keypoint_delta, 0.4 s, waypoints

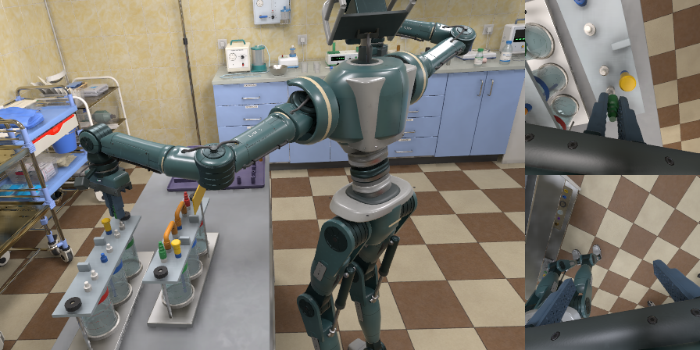R 420 392 1558, 0 100 0, 78 0 63, 110. L -410 532 853, 0 100 0, -87 0 50, 15. Base. Camera 731, -3 46 89, 100 5 0

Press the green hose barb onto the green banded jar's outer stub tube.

R500500500 L503511500514499494488499508
